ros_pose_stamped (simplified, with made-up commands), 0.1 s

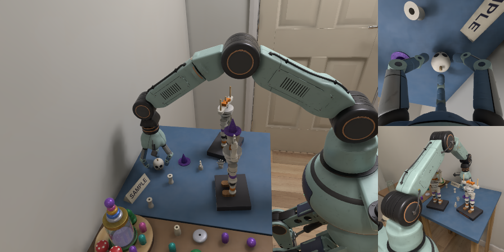R 592 32 838, 0 0 -100, 99 -13 0, 55, tips 0 -36 147, 31 18 147, -31 18 147. Base. Camera 241 736 1549, 23 -78 -59, -97 -23 -8
pose: {position: {x: 0.5924, y: 0.0320, z: 0.8380}, orientation: {x: 0.751, y: 0.660, z: -0.002, w: 0.000}}
gripper: {position: 0.0553}
thumb: {thumb_x: 0.0000, thumb_y: -0.0358, thumb_z: 0.1470}
index: {index_x: 0.0309, index_y: 0.0177, index_z: 0.1469}
middle: {middle_x: -0.0308, middle_y: 0.0177, middle_z: 0.1468}
base: {forward: 0.0000, left: 0.0000, turn_left: 0.000}

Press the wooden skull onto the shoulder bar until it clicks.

pose: {position: {x: 0.5925, y: 0.0321, z: 0.8309}, orientation: {x: 0.751, y: 0.660, z: -0.001, w: 0.001}}
gripper: {position: 0.0550}
thumb: {thumb_x: 0.0000, thumb_y: -0.0359, thumb_z: 0.1470}
index: {index_x: 0.0310, index_y: 0.0177, index_z: 0.1469}
middle: {middle_x: -0.0310, middle_y: 0.0177, middle_z: 0.1467}
